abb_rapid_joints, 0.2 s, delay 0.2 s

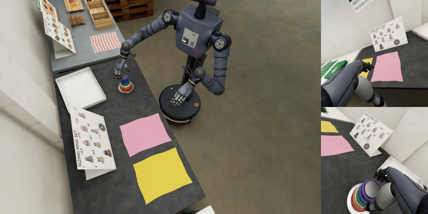R joints 25 45 -19 106 44 -73 31, 565 -282 159, 1 20 -98, 100 -1 1, 76, tips 15 1 124, 21 92 126, 4 92 126, -13 92 122, -28 94 107. L joints 22 27 -10 130 27 -95 31, 509 200 243, 17 -17 -97, -98 0 -17, 96, tips 15 12 123, 21 -106 124, 4 -106 125, -13 -107 122, -28 -104 102. Torso joints 753. Base. Camera 1117 493 1159, -44 -31 -85, -64 77 5
T_ROB_R: MoveAbsJ [25.0,44.5,-19.0,106.2,44.2,-73.0,30.8], vmax, fine, tool0;
T_ROB_R: g_MoveTo 76.3;
T_ROB_R: Set_thumb [15.2,1.0,124.4];
T_ROB_R: Set_index [21.3,92.3,125.6];
T_ROB_R: Set_middle [3.6,92.4,125.6];
T_ROB_R: Set_ring [-12.6,92.5,122.1];
T_ROB_R: Set_little [-27.9,93.7,107.4];
T_ROB_L: MoveAbsJ [21.9,26.9,-10.1,130.0,26.6,-94.5,31.2], vmax, fine, tool0;
T_ROB_L: g_MoveTo 96.0;
T_ROB_L: Set_thumb [15.0,12.0,123.1];
T_ROB_L: Set_index [21.1,-105.7,124.2];
T_ROB_L: Set_middle [4.0,-106.2,125.3];
T_ROB_L: Set_ring [-12.5,-106.9,121.6];
T_ROB_L: Set_little [-28.1,-104.4,102.2];
Set_torso [753.3];
Set_base [0.0,0.0,0.0];

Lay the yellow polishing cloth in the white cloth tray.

T_ROB_R: MoveAbsJ [29.6,45.7,-18.0,108.1,47.2,-78.7,31.6], vmax, fine, tool0;
T_ROB_R: Set_thumb [15.4,1.3,124.5];
T_ROB_R: Set_index [21.3,93.2,125.6];
T_ROB_R: Set_middle [3.6,92.2,125.6];
T_ROB_R: Set_ring [-12.6,92.7,122.0];
T_ROB_R: Set_little [-27.8,93.5,107.4];
